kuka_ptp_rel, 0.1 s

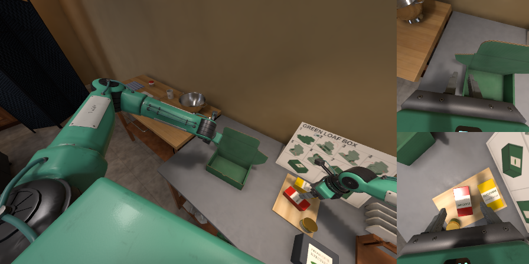R joints 93 59 -124 103 87 -47 -11, 556 -337 143, 12 18 -98, 81 -58 -1, 83. L joints 89 41 -111 116 43 -68 81, 606 159 238, 57 0 -82, -13 -99 -9, 26. Torso joints 842. Base. Head 24 45. Camera 130 32 775, 64 29 -71, 41 -91 0

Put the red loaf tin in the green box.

R: PTP_REL {A1 -1.39, A2 -0.51, A3 0.17, A4 -0.76, A5 -0.64, A6 0.91, A7 0.17}
L: PTP_REL {A1 0.16, A2 0.04, A3 0.07, A4 0.07, A5 0.21, A6 -0.06, A7 -0.10}
SET_torso({t1 -1.7})
